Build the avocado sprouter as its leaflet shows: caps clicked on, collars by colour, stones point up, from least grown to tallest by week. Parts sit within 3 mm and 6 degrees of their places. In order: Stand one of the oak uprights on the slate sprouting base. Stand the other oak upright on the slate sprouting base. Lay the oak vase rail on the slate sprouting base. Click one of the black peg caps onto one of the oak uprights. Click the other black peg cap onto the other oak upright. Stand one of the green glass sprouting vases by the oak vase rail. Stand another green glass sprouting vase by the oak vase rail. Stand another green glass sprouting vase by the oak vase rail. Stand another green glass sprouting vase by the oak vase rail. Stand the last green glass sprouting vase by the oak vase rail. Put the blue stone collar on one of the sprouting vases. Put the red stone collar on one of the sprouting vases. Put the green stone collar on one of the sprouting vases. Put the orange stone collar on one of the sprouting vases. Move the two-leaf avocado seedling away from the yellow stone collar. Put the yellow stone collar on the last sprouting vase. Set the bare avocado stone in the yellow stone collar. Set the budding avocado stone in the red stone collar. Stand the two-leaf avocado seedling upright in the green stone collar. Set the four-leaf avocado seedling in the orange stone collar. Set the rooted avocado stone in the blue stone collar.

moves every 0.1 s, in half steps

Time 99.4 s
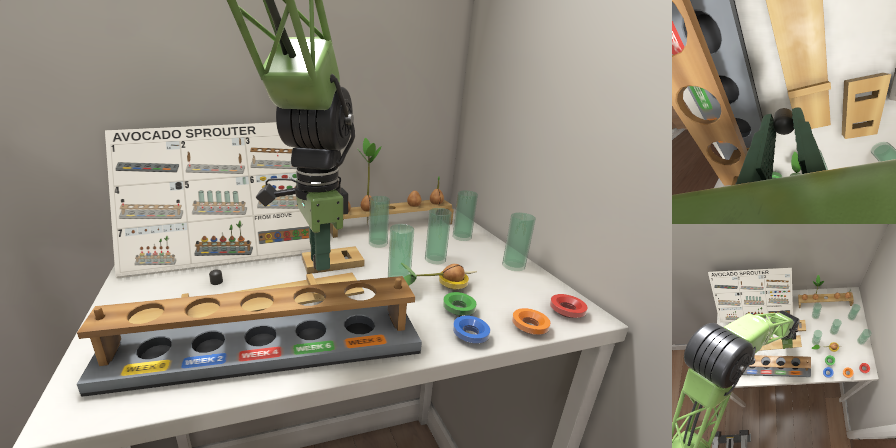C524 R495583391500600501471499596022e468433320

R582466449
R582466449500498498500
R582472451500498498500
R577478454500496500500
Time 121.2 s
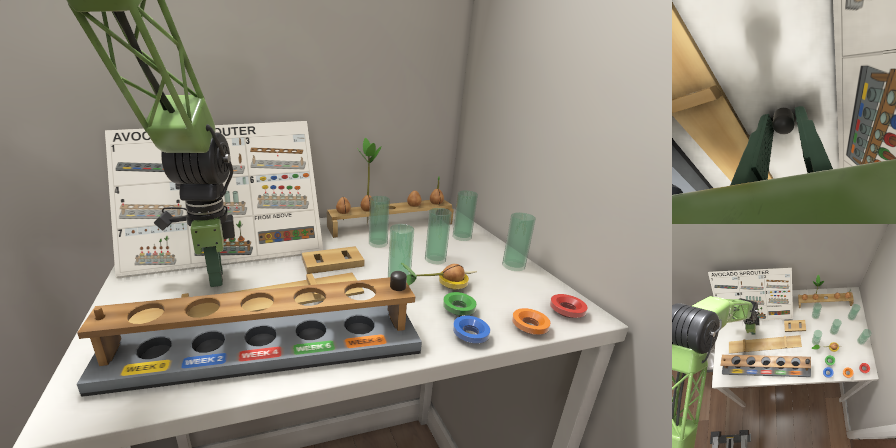C524 R441603412500600500475500597024e435449340

hold
hold
hold
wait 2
R495486489
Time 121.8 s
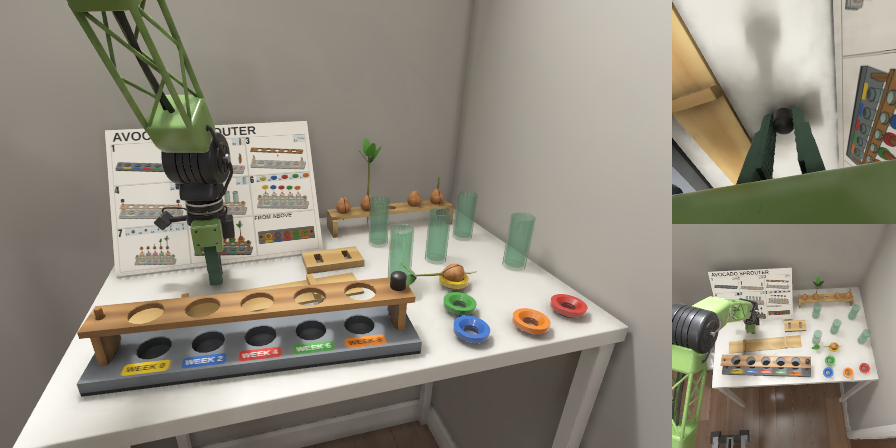C524 R441603412500600500475500597022e435449340

R489470476
R481458451500498500500
R474458430
R467454417498496500500
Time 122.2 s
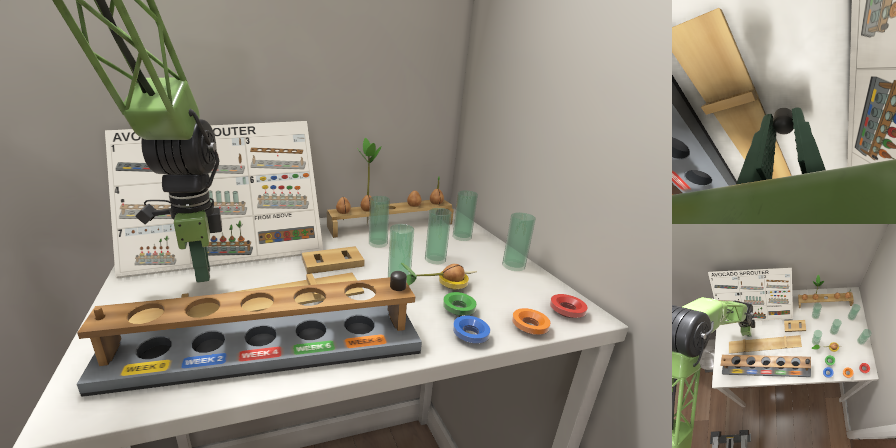C524 R437595402500600500475500597022e432439333

R466452412498494500500
R468452411
R466452410500496500500
R466454410498494500500
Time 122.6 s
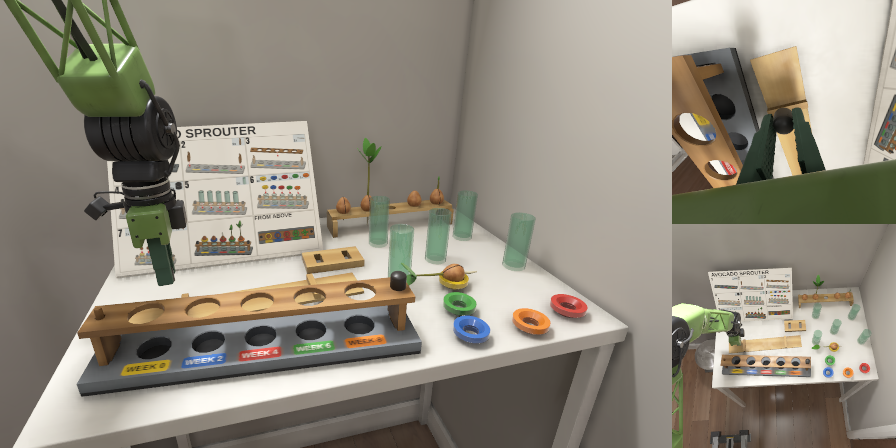C524 R430585383501600501471499596022e427425319

R466454410
R466458412498496502500
R468466415
R475484432498498500500
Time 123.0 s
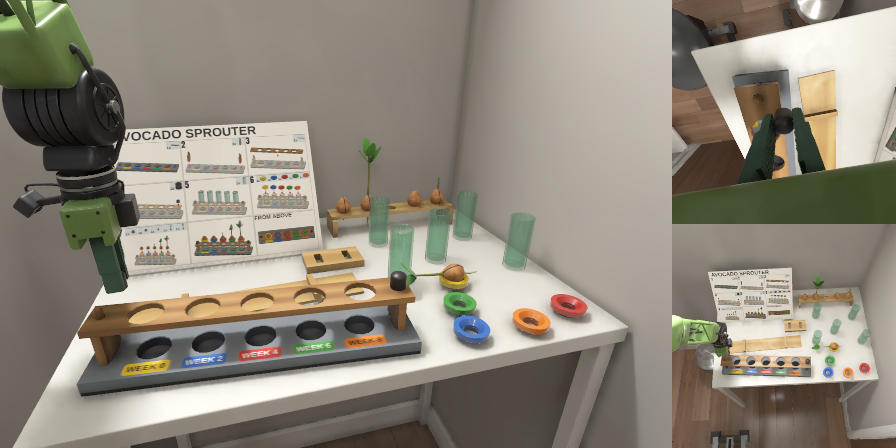C524 R422576364500600500468500595022e423413305

R482500455
R489508478
R497504492
hold
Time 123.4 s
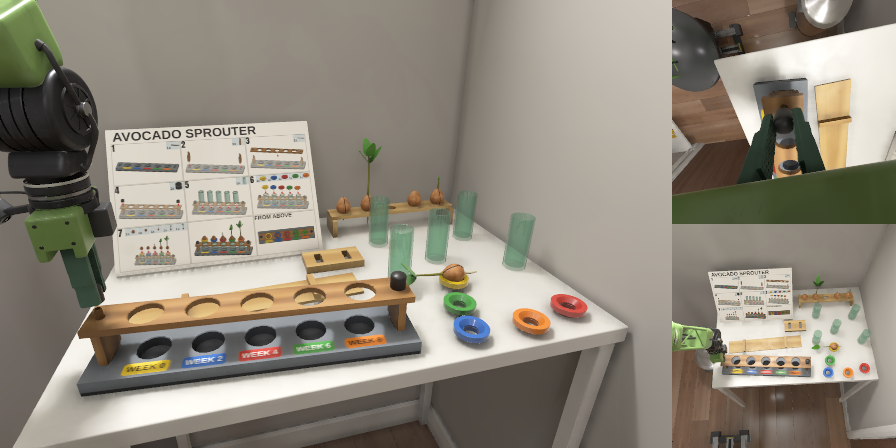C524 R420576358501600500468501595022e421411303

hold
hold
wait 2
R500508500502500500500
R500514498
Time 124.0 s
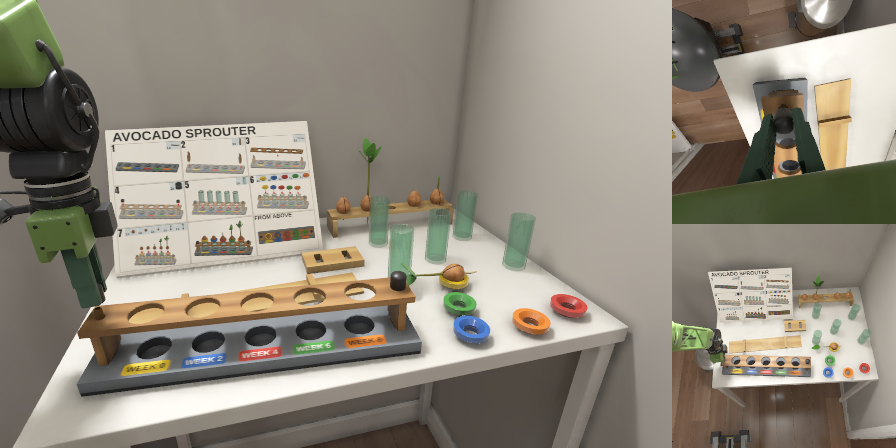C524 R420577358500600500468500595022e421412304

R500516500
R500514500
R500516500
R500518500
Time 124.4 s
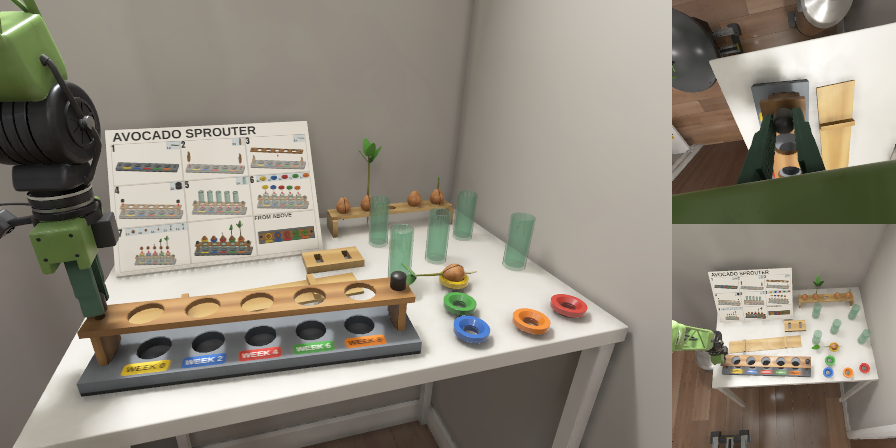C524 R420580357500600500468500595022e421414306

R500518500
R500516500
R500514500
R500520500
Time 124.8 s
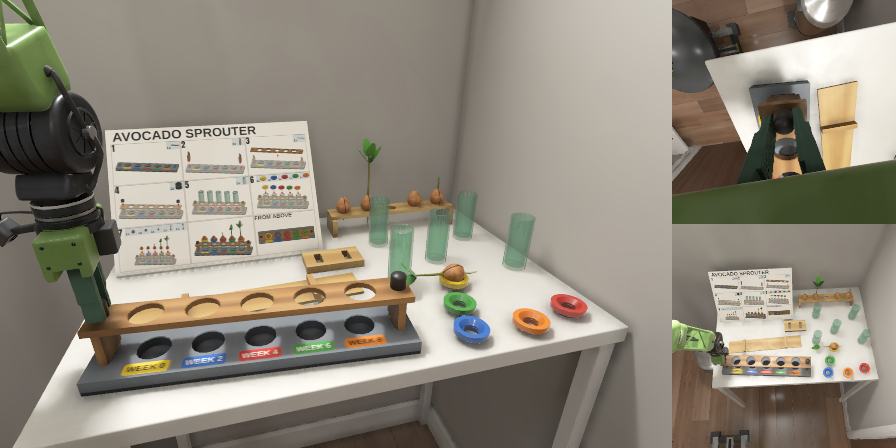C524 R420583358500600501468500595022e421415308

hold
R500514500
hold
hold
R500504500
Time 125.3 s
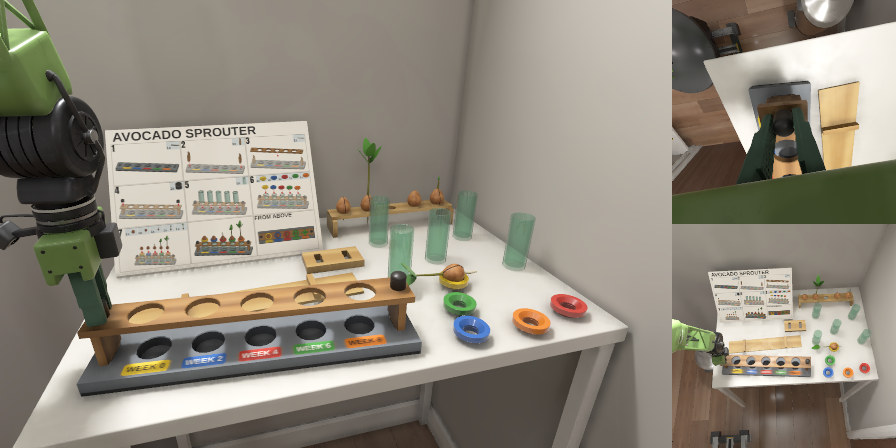C524 R420584358500600500468500595022e421416309

R500496500
R500494500
R500494500
R500496500
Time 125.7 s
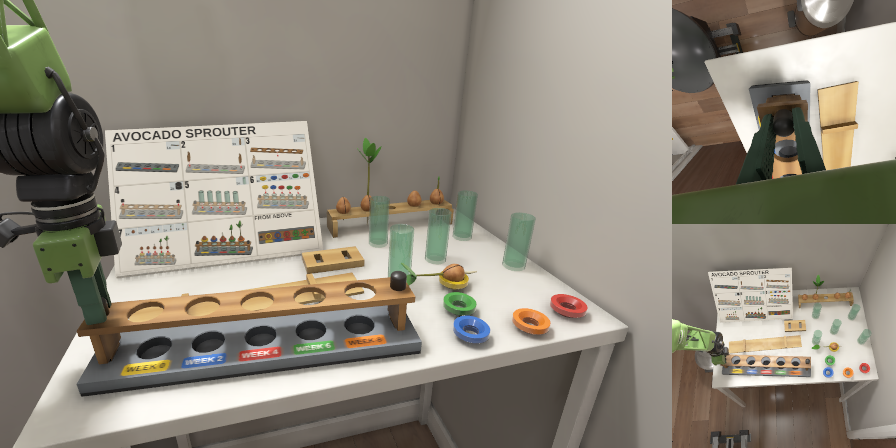C524 R420583358500600500468500595022e421415308

hold
hold
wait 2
R500504500
R500506500500500500516
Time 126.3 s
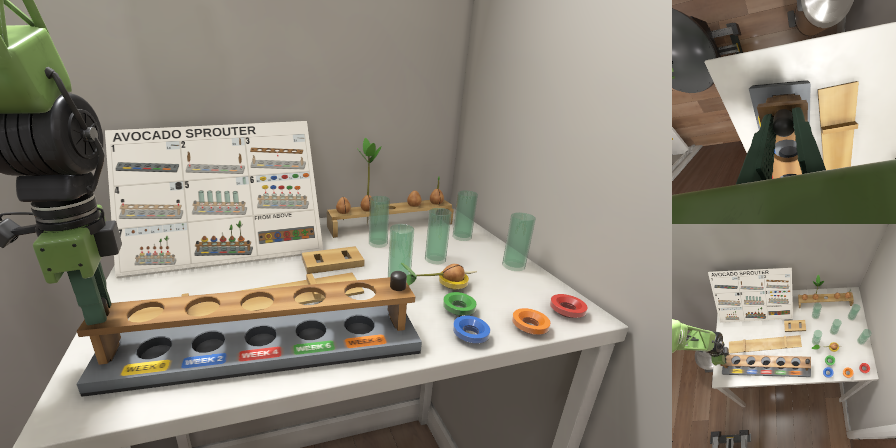C524 R420583358500600500468500595022e421415308

R500506500
hold
hold
hold
hold
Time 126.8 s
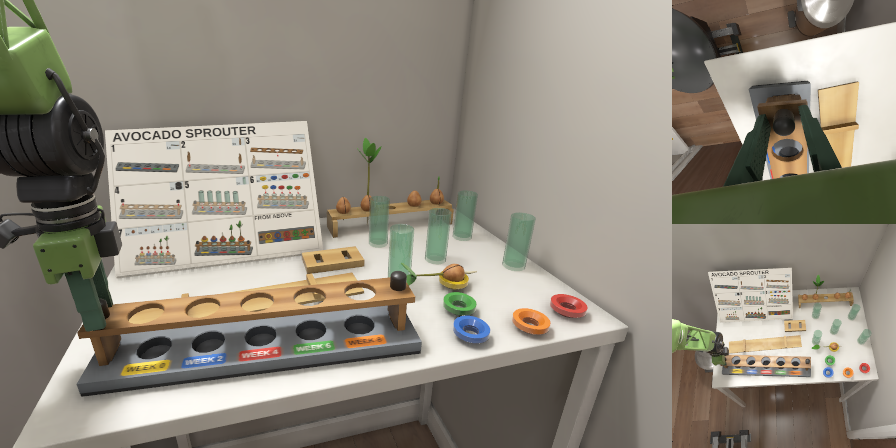C524 R420583358500600500468500595038e421415308

R500492500
R500482500
R500472500
R506466503
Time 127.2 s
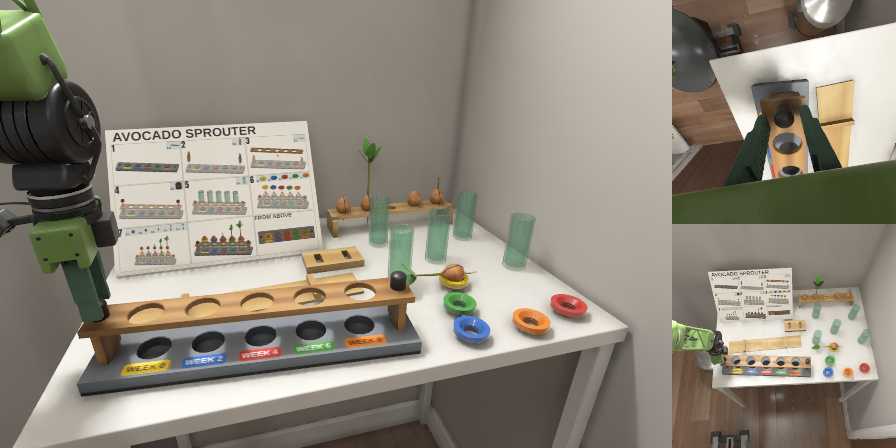C524 R420579358500600500468500595038e421413305

R532464517
R562466531
R585478542
R594488548500502500504
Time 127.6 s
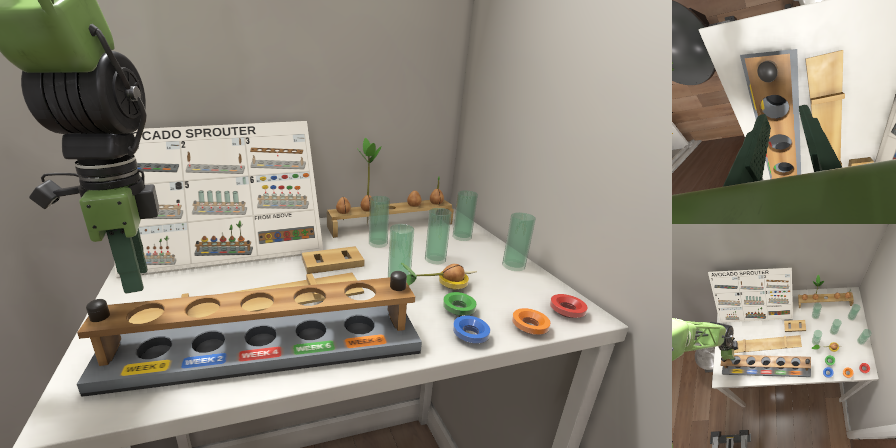C524 R434573364500600500468500595039e429411303

R598496550
R600498551500502500506
R598500548500504500500
R600500549500504500505
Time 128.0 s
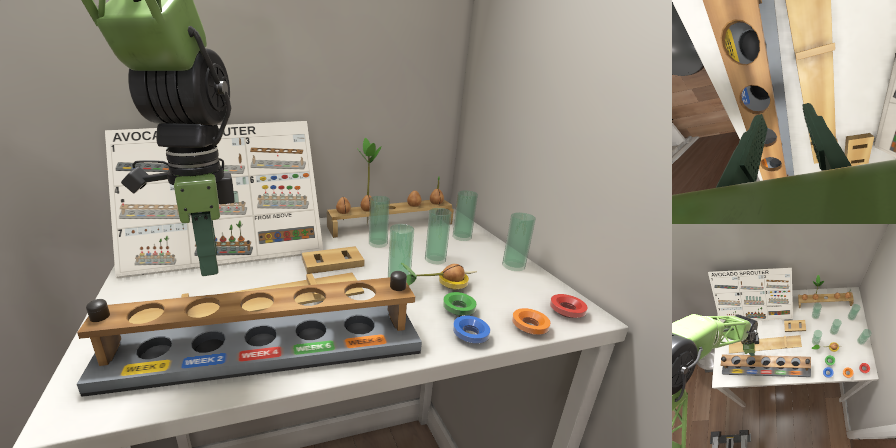C524 R456572375499600500471500596050e442415307

R598500550
R600500551500502498505
R600500551
R598500548502502498505
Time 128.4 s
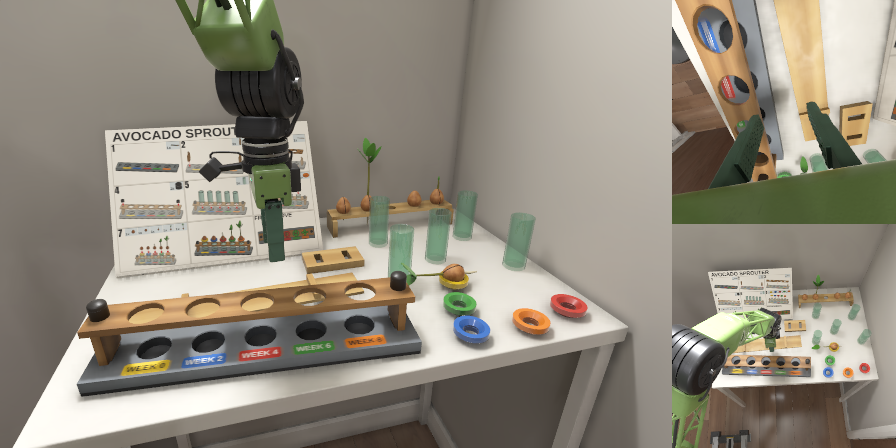C524 R475572385500600500472500596057e455422312

R598500550502502500500
R598498550500504500500
R600500551
R600500551500502498500
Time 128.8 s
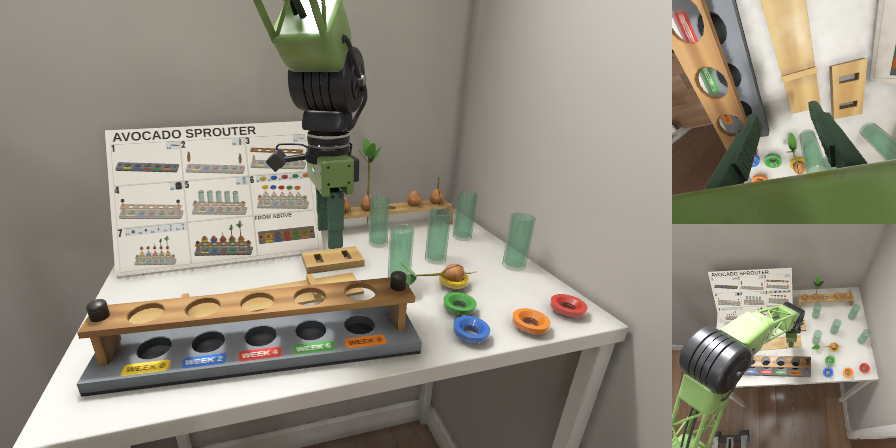C524 R497572396499600499474500596062e467430317

R600500549502502498500
R598500548
R594500548500502500500
R588500547
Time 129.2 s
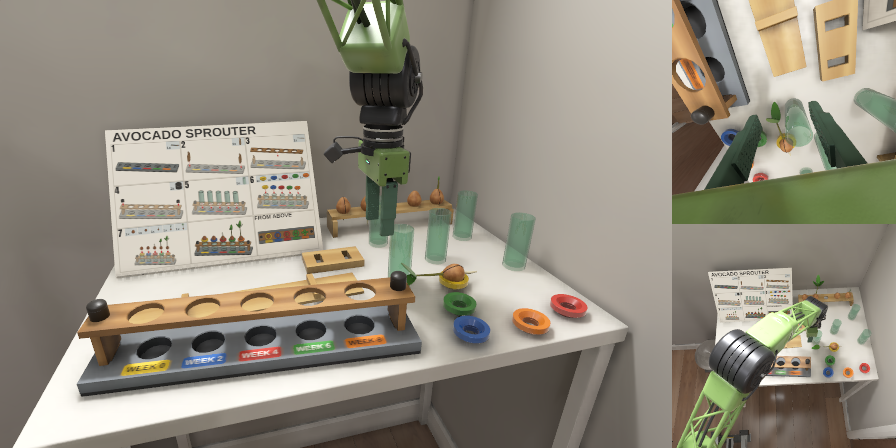C524 R521571407499600499475500597062e479440321

R570500536
R547500523
R525500512
hold
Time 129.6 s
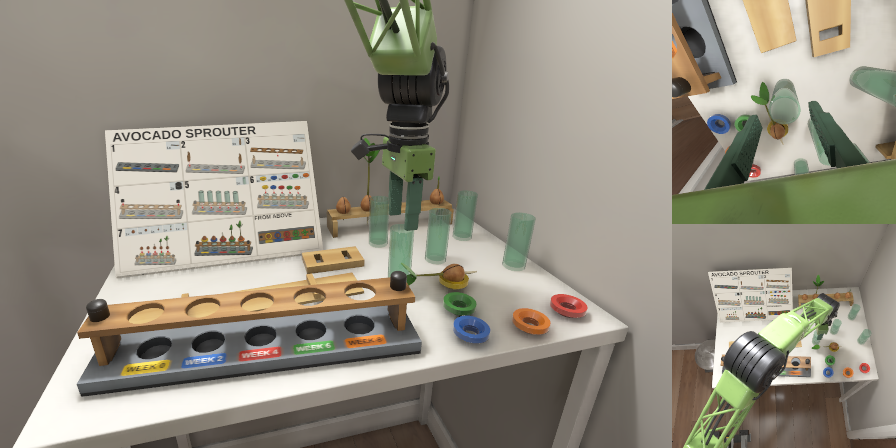C524 R530571412499600500475500597062e486447324

hold
R500500502
hold
hold
hold
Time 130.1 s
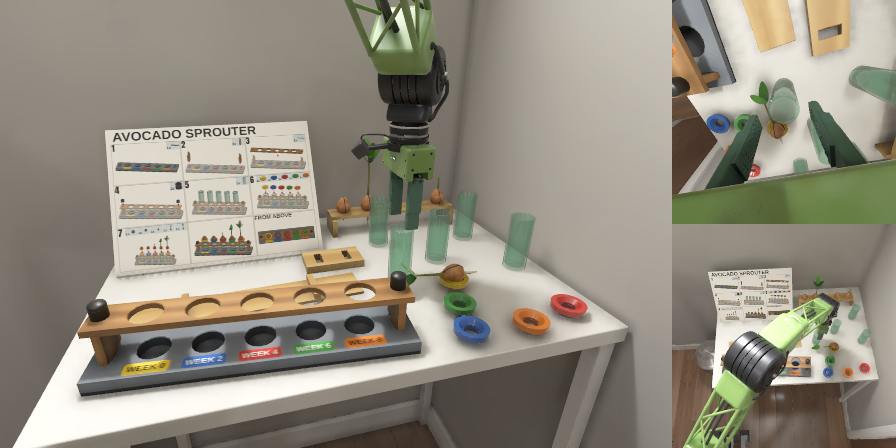C524 R530571412500600500475500597062e486447324

R500514500
R500530500
R500544502
R500546500
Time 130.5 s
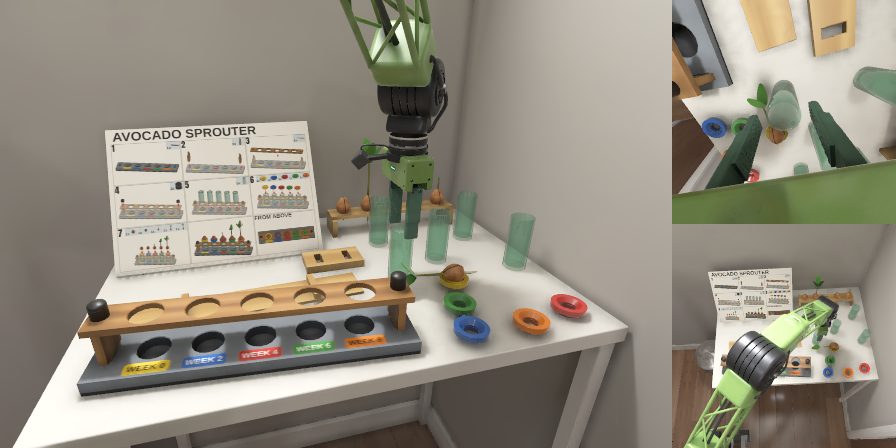C524 R530577412500600500475500597062e487450326

R500536500
R500522500
R500510500
hold
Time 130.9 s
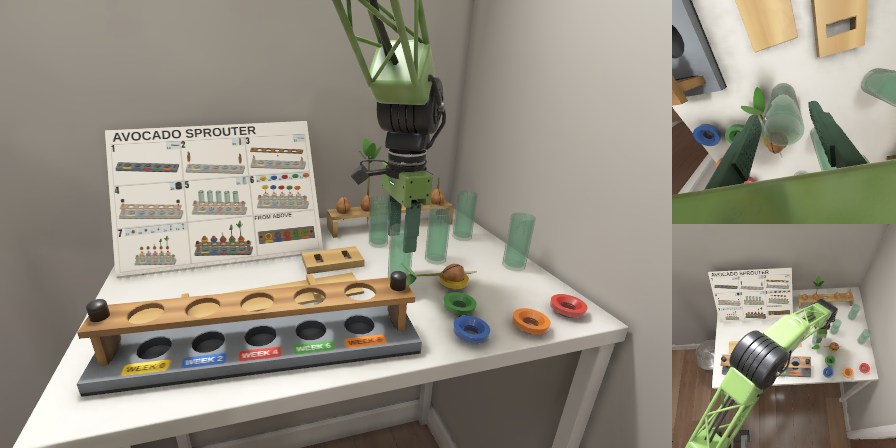C524 R530582412500600500475500597062e487452328

hold
R500500500500500500469
hold
hold
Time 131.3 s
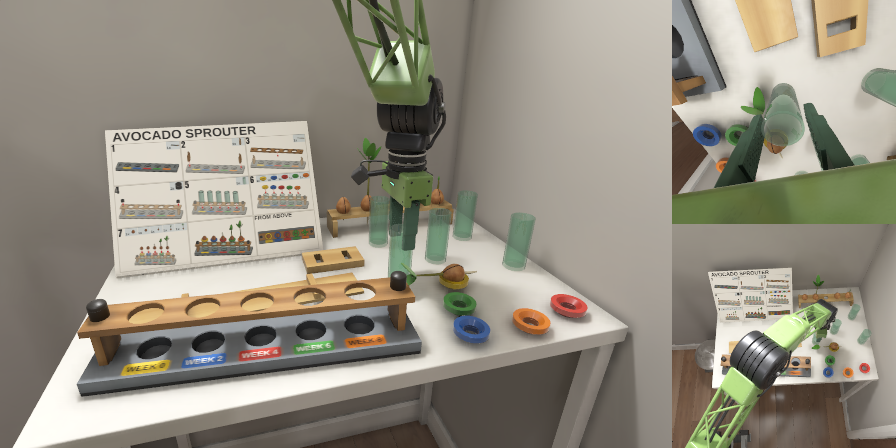C524 R530582412500600500475500597044e487452328

hold
hold
hold
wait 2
R500490500
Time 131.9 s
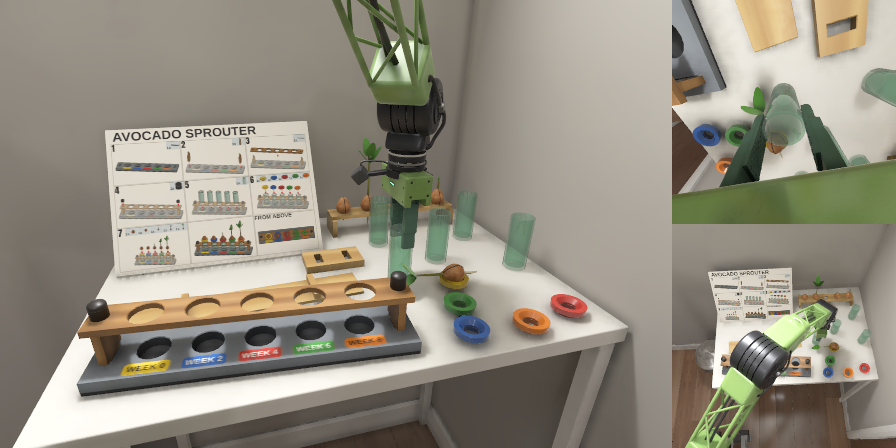C524 R530583412500600500475500597043e487452328

R498476498
R485458492
R468446483
R444444470
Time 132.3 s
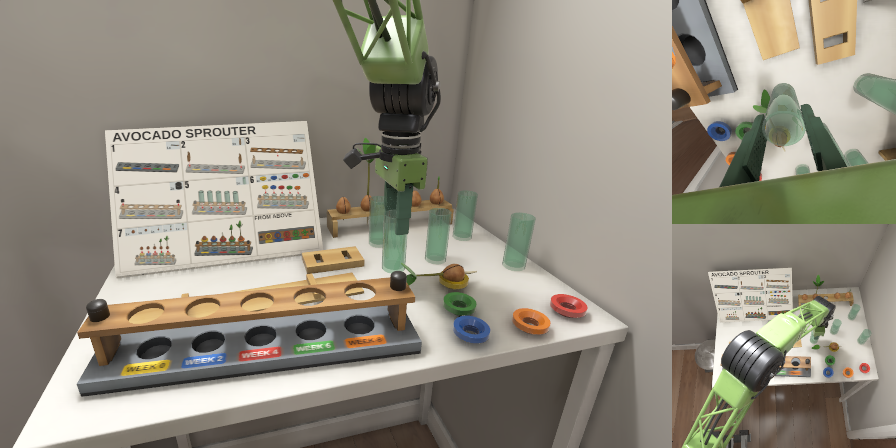C524 R525573410500600500475500597043e484446325

R423452457500498500500
R412464451
R408472449500498500500
R408476451
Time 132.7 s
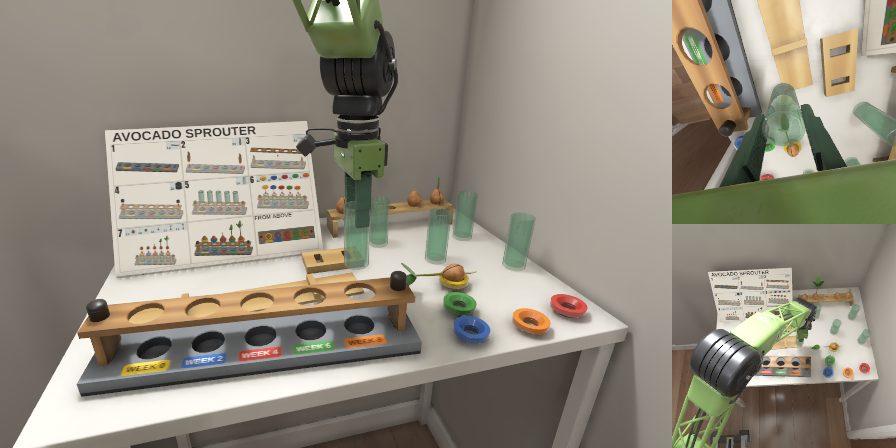C524 R506566399500600501474499596043e473432316

R408476449498498500500
R408478449498496502500
R408478451
R408478451500498502500
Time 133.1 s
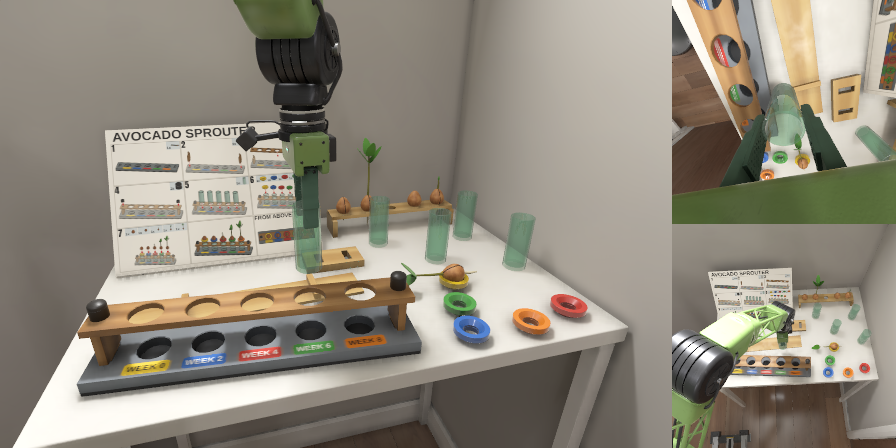C524 R486561388500600500472500596043e460421309

R406478450500496500500
R408478449
R408478449
R408478449498498502500
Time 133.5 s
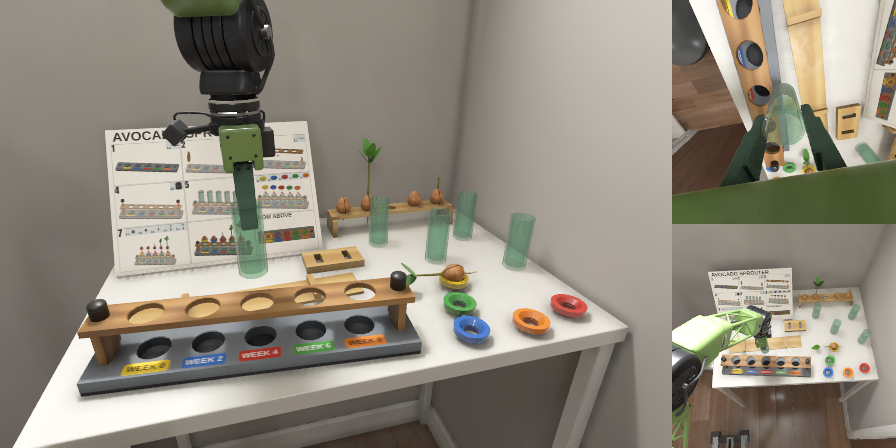C524 R465557377500600500470500595043e448411300

R408478449498496502500
R408480449
R408482451500498500500
R410496451
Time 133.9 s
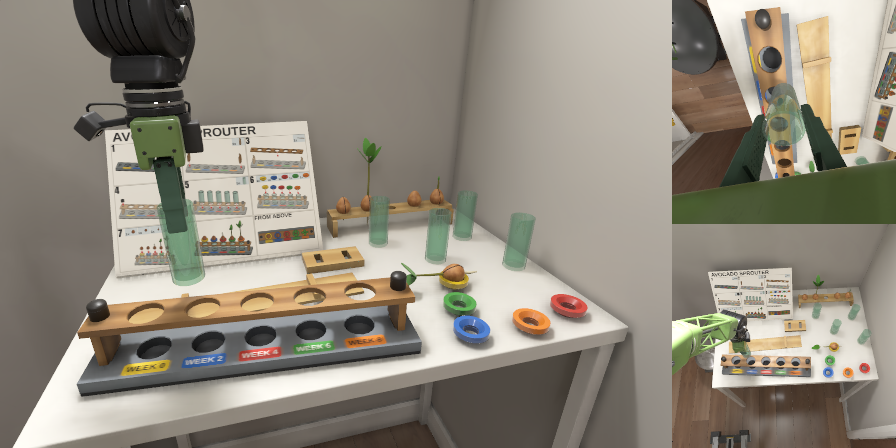C524 R445553366501600500468500595043e437404291

R416510454500498502500
R442528467
R470536484
R489526494
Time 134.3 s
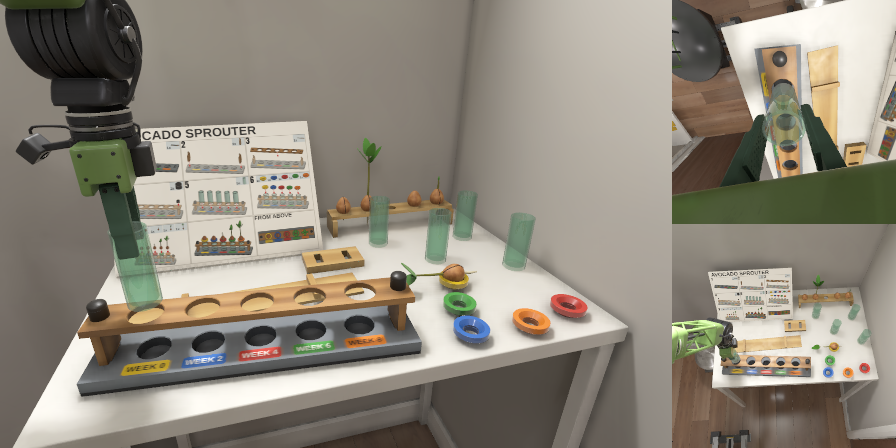C524 R434559360500600500468500595043e430403290

R496510497
hold
hold
hold
R500498500
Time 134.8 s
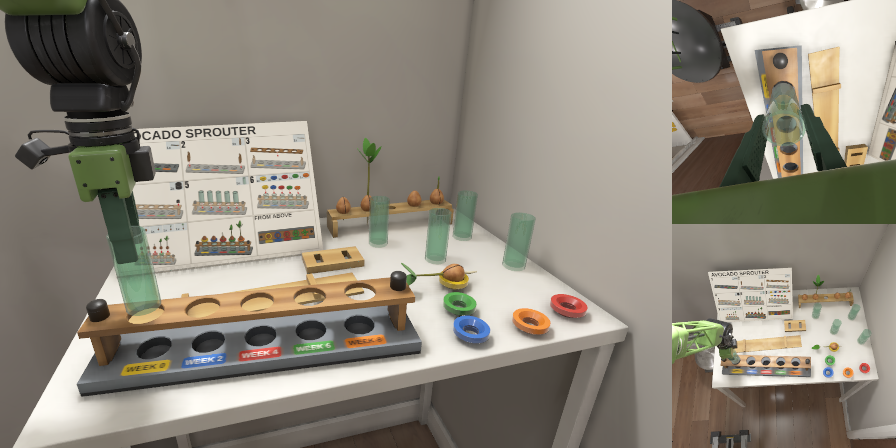C524 R434560360500600500468500595043e430403291

hold
hold
R500506500
R500514498
R500516498
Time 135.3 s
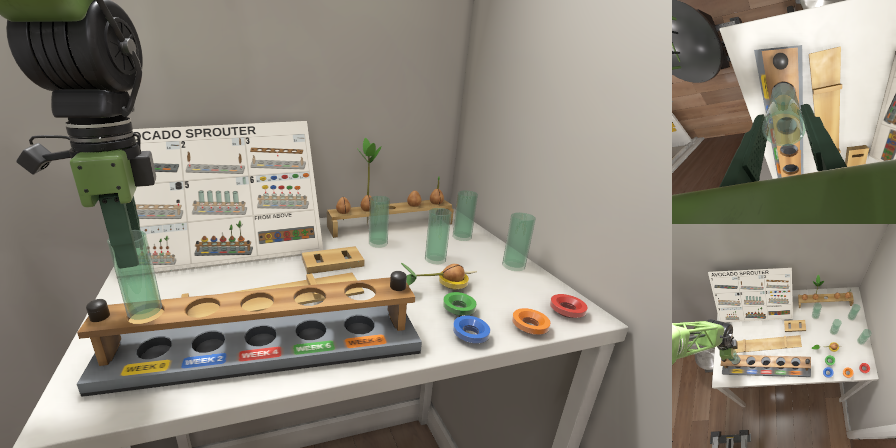C524 R434562360500600500468500595043e430404292

R500518500
R500530500
R500544500
R500550500
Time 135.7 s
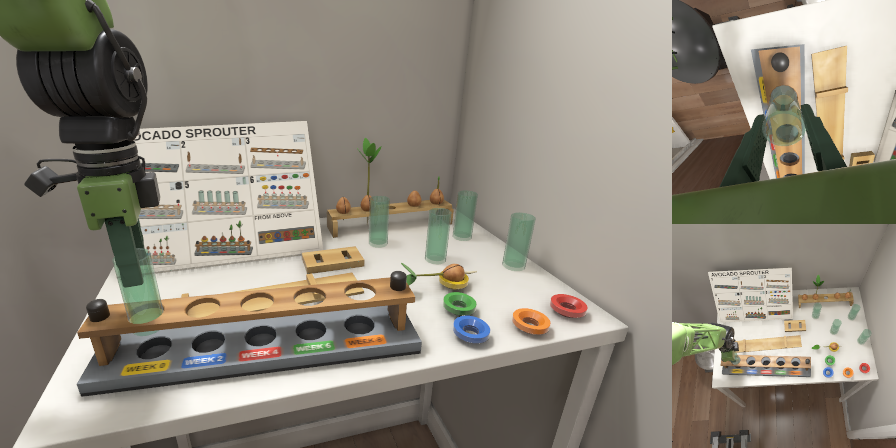C524 R434569360500600500468500595043e430407297

R500550500
R500538500
R500526500
R500518500
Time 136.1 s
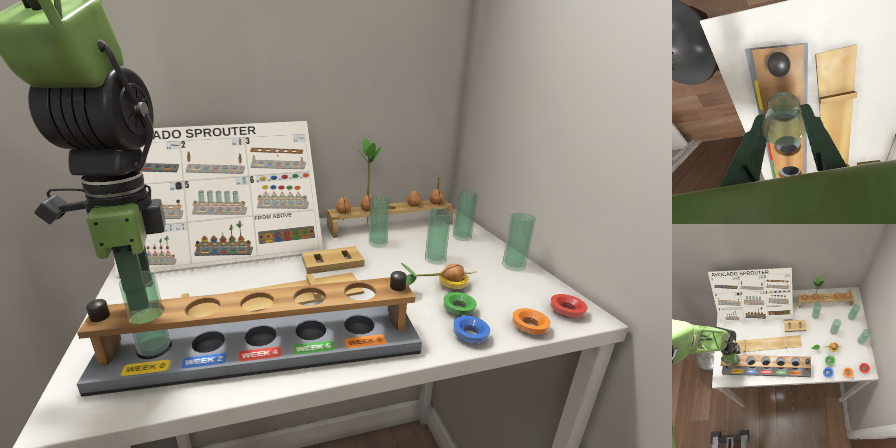C524 R434577360500600500468500595043e431412304

R500518500
R500518500
R500516500
R500512500
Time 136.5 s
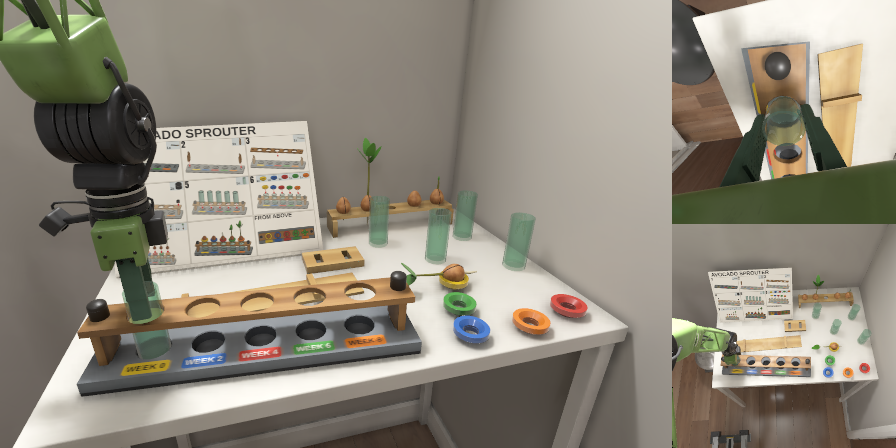C524 R434581360500600500468500595043e431414307

R500506498
hold
hold
hold
R500504500500500500515
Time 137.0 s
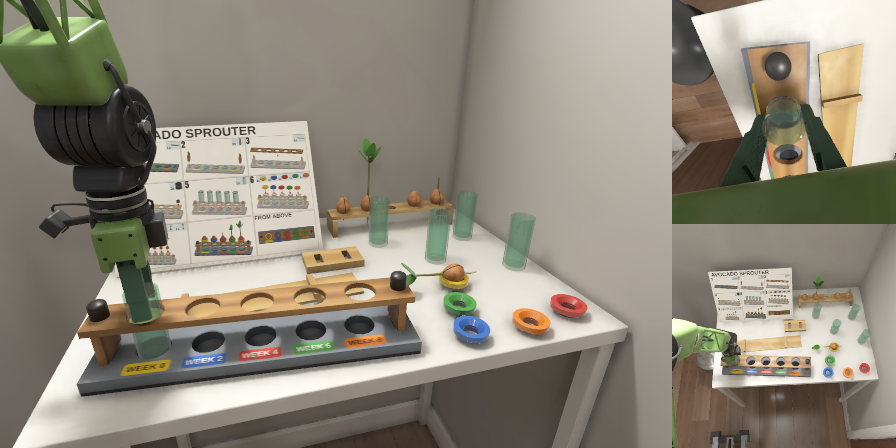C524 R434581360500600501468499595043e431415307

hold
hold
hold
hold
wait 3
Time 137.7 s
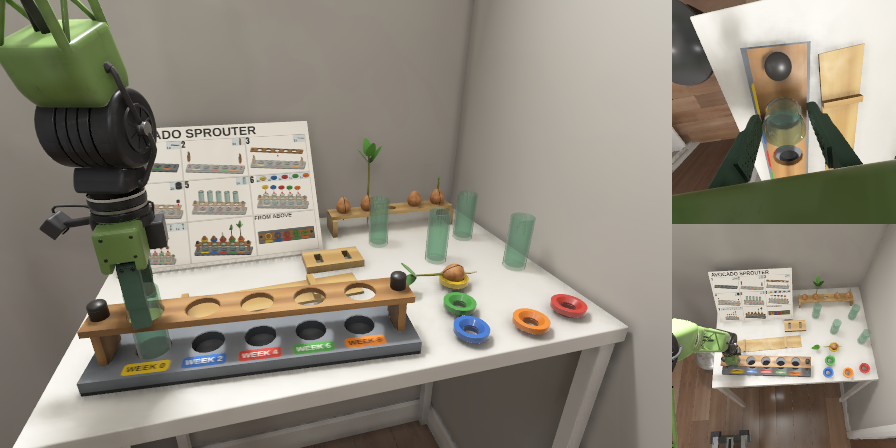C524 R434582360500600500468499595058e431415308

R500488500
R500474500
R500464498
R506462503
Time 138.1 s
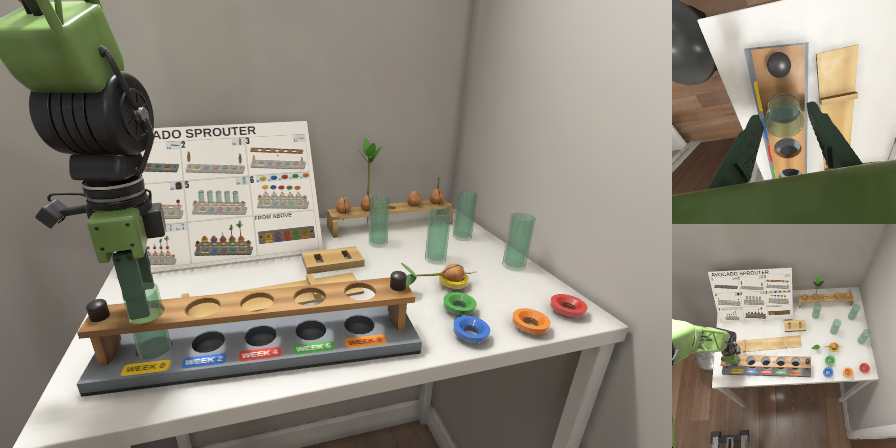C524 R434577360500600501468499595058e431412304

R525462526500498500500
R548466549500496500500
R563480566500490500500
R570492573500486500500
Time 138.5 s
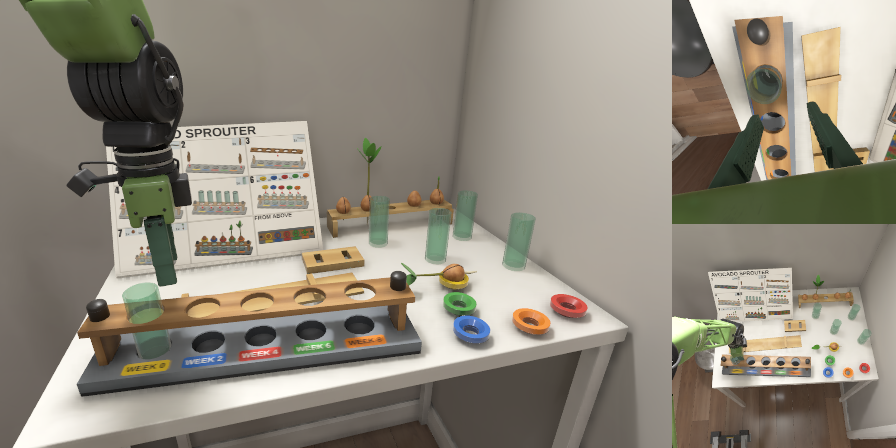C524 R443570369499600501464499593058e436412303

R572498577500484500500
R574502577500484500500
R574502577500484498500
R572502577500484498503
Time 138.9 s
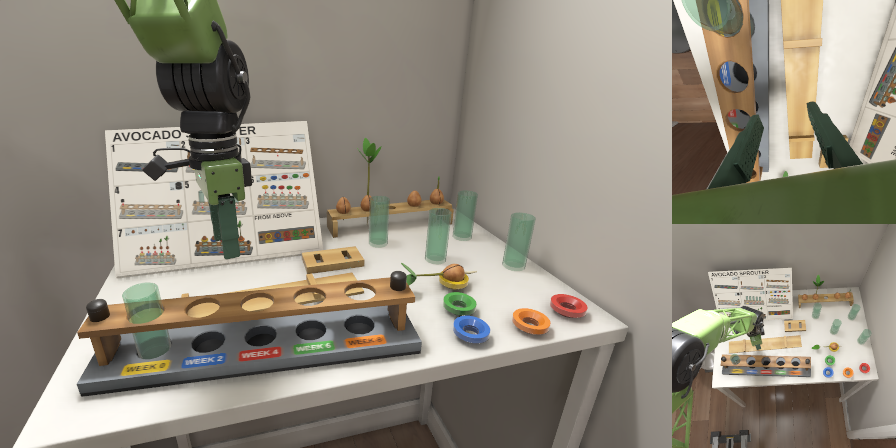C524 R457570383499600500454500589058e445419311

R572502577500482500500
R574504575502482500500
R574504575502484498500
R572502577502484498500
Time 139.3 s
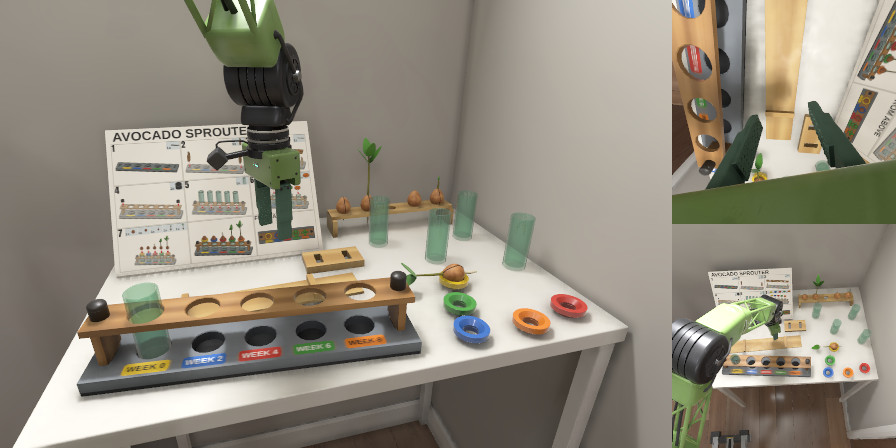C524 R475570402499600500442500581061e454429320

R572502577500482500500
R574502577500482500500
R574502577502484498500
R574504577502484498500
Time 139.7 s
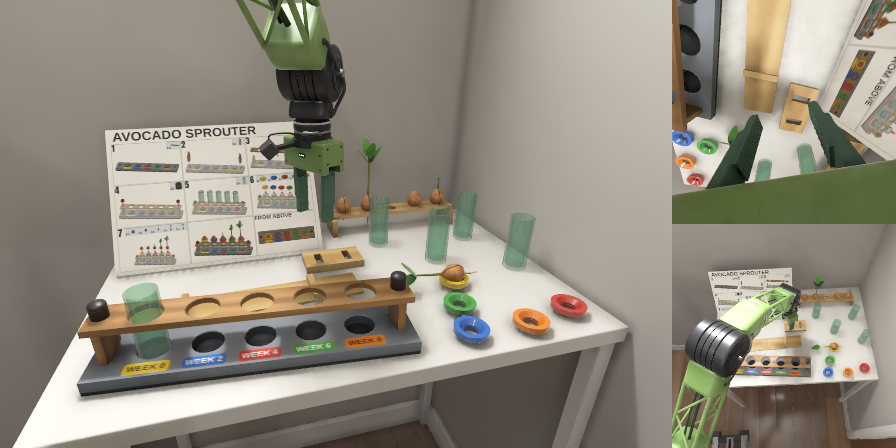C524 R491570419500600500432500573061e464441328

R572504575502484500500
R572504577500484500500
R574502577500484498500
R572504577502484498500
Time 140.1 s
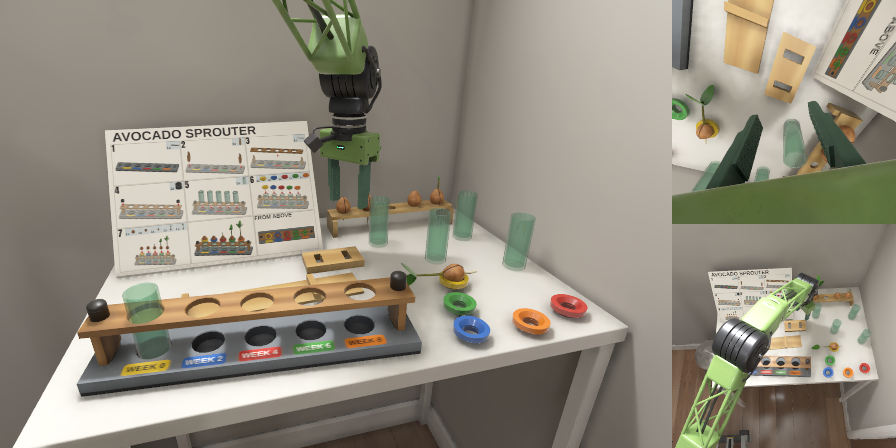C524 R508571435500600499423500564061e473457338

R570504573502488498500
R565502568502492500500
R549504553
R533502535
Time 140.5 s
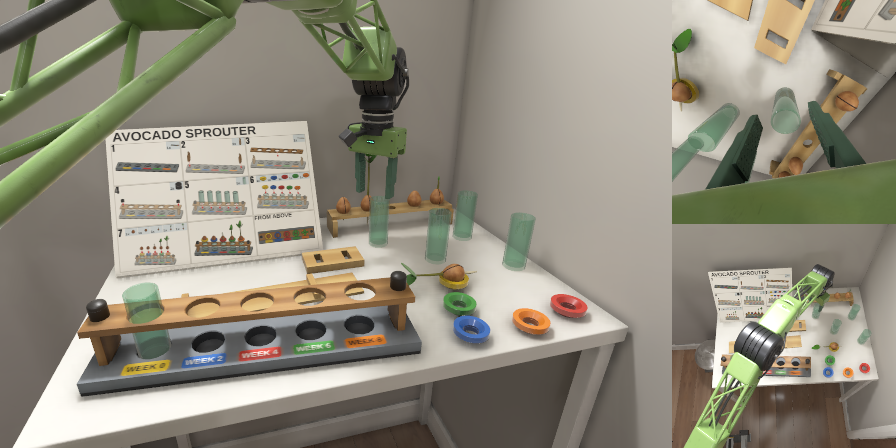C524 R521571449499600500419499558061e481476346

R518500519500500498500
hold
R500500502
hold
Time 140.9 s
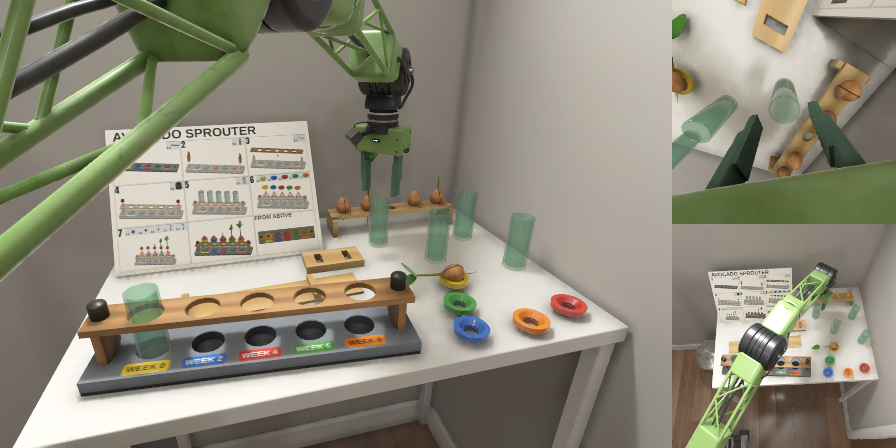C524 R523571452500600500419500558061e482480348

hold
hold
hold
R500514500
R500530500
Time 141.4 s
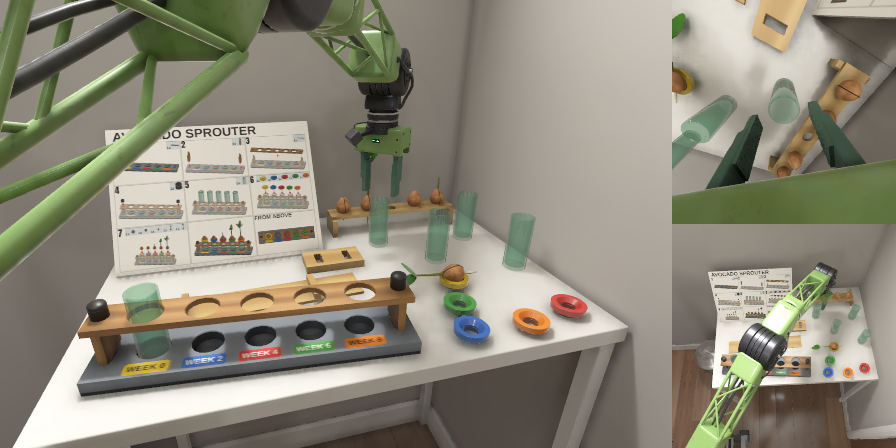C524 R523572452500600500419500558061e482481348

R500544500
R500546500
R500536500
R500522500
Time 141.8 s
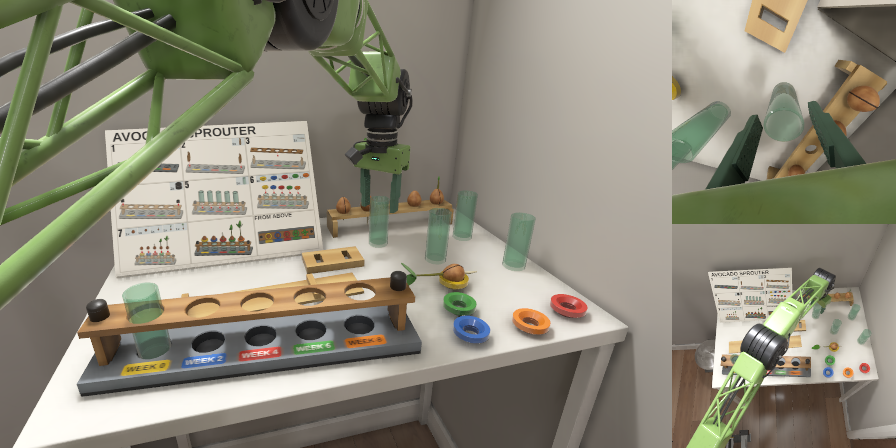C524 R523581452500600500419500558061e483484349

R500510500
hold
hold
R500500500500500500470
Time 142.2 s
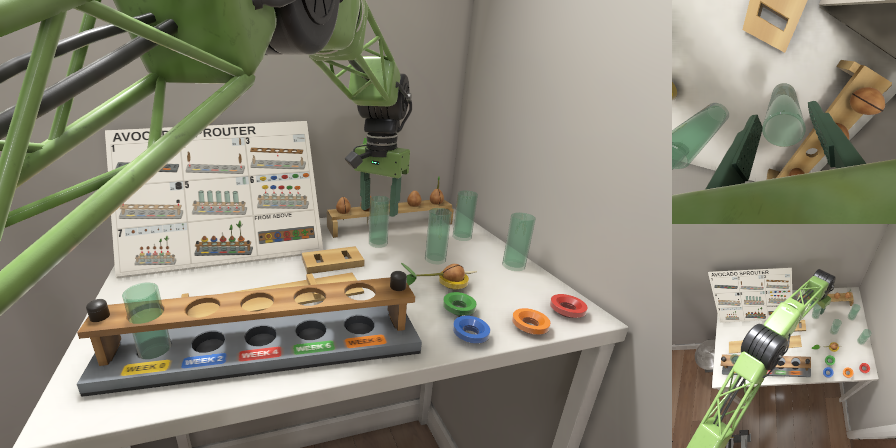C524 R523583452500600500419500558061e483485349

hold
hold
hold
hold
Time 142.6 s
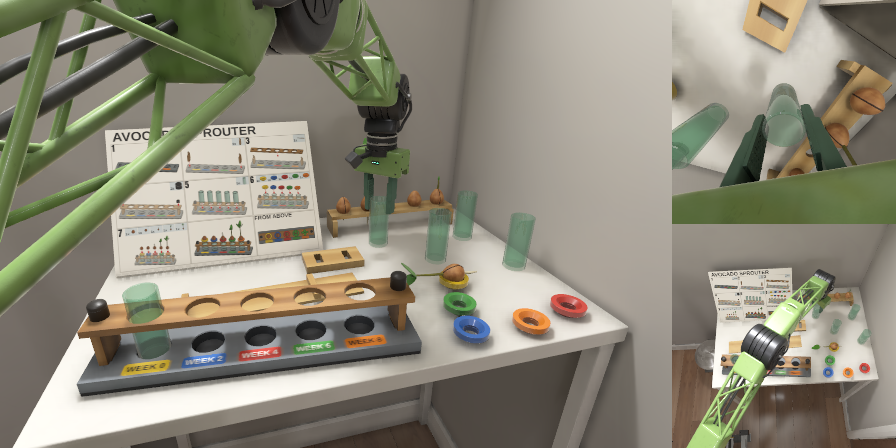C524 R523583452500600500419500558043e483485349

hold
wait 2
R500488500
R498474498
R485462480
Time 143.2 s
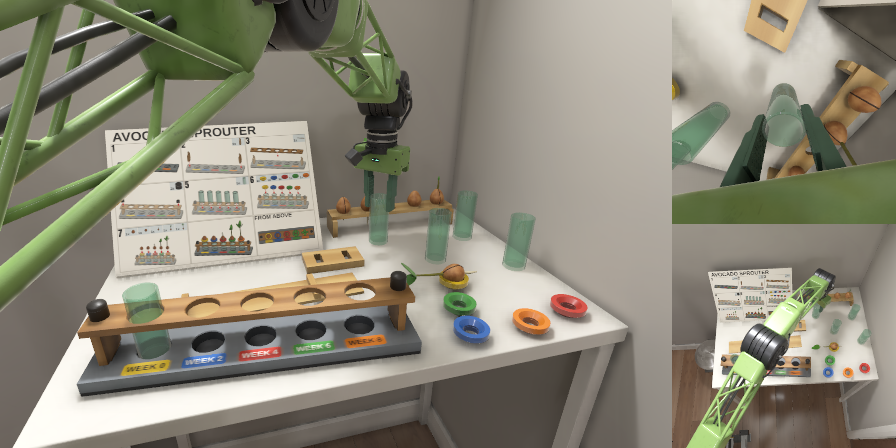C524 R523580452500600500419500558042e482483349

R467458459
R450458438500498500500
R442468425
R435474418500498500500
